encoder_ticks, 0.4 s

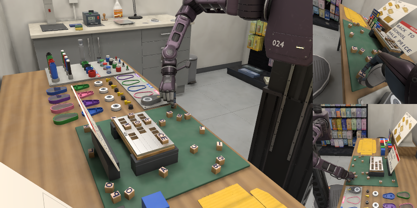R joints 87 104 -138 112 128 -21 -69, 241 -346 30, -10 15 -98, 81 58 0, 8, tips 13 25 104, 13 55 105, 5 36 62, -8 34 56, -18 33 50. Torso joints 746. Base. Camera 867 297 491, -57 -68 -46, -77 64 0
3041,3229,482,3326,3506,1811,1268,8,13,25,104,13,55,105,5,36,62,-8,34,56,-18,33,50,746,0,0,2048

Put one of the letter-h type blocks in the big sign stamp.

3042,3230,478,3327,3508,1817,1269,3,13,29,104,13,51,105,5,36,62,-8,34,56,-18,33,50,746,0,0,2048
